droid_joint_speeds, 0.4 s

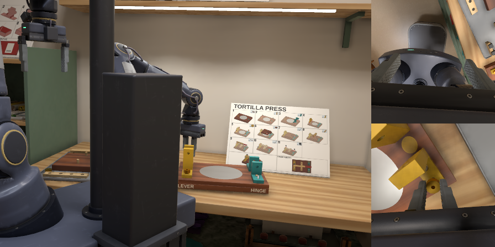R joints 12 50 -95 107 60 65 143, 170 -571 83, 0 0 -100, 99 12 0, 22. L joints -60 23 -6 75 -9 98 55, 305 -53 403, 0 0 -100, 0 -100 0, 110. Torso joints 579. Base. Camera -648 466 436, 62 -76 -17, -77 -64 4

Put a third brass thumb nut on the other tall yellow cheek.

[0.04, 0.02, 0.07, 0.02, 0.05, -0.05, -0.03, 1.00, 0.00, 0.00, 0.00, 0.00, 0.00, 0.00, 0.00, 0.00, 0.000, 0.000, 0.000, 0.000]
